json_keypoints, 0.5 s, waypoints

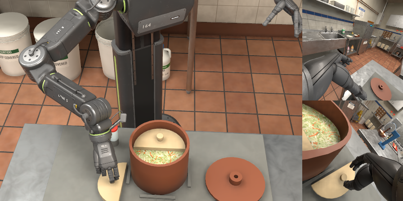R 555 -390 88, -11 3 -99, 98 -17 -11, 38, tips 13 14 105, 20 65 105, 5 64 105, -8 34 55, -18 33 50. L 486 228 366, 45 -65 -61, -81 -59 3, 81, tips 13 10 103, 18 -89 104, 3 -89 105, -11 -90 102, -24 -88 86. Base. Camera 1298 -608 1140, -64 31 -70, 44 90 -1
{"right": {"points": [567.9, -393.9, 206.8, 526.7, -385.6, 90.7, 583.7, -395.4, 84.4], "thumb": [12.7, 13.8, 104.8], "index": [19.8, 64.8, 105.1], "middle": [5.4, 64.3, 105.2], "ring": [-8.3, 33.8, 55.2], "little": [-17.6, 33.3, 49.8]}, "left": {"points": [431.9, 306.1, 439.3, 444.9, 198.2, 367.7, 526.3, 257.2, 364.3], "thumb": [12.6, 10.3, 103.3], "index": [17.8, -89.0, 104.3], "middle": [3.3, -89.5, 105.3], "ring": [-10.6, -90.1, 102.1], "little": [-23.7, -87.9, 85.8]}, "base": [0.0, 0.0, 0.000]}

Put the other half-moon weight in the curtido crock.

{"right": {"points": [567.6, -393.9, 187.2, 526.6, -386.1, 71.0, 583.5, -396.0, 64.8], "thumb": [12.8, 13.6, 104.8], "ring": [-8.3, 33.8, 55.1], "little": [-18.2, 33.3, 49.2]}, "left": {"points": [431.8, 306.4, 439.2, 444.9, 198.4, 367.7, 526.3, 257.4, 364.3]}}
